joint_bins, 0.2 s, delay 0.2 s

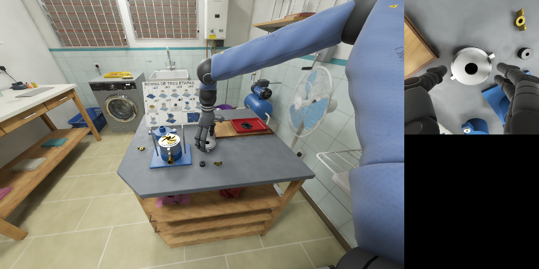R joints 126 32 -125 113 -65 22 26, 709 -162 52, 1 0 -100, -78 63 0, 108, tips 0 -66 177, 15 64 179, -15 64 178. Torso joints 495. Base. Head -12 36. Camera 141 -22 507, 80 -16 -58, -20 -98 0

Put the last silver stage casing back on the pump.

127 127 126 128 130 126 129 181 128 128 128 128 128 128 128 128 128 128 128 128 128 128 128
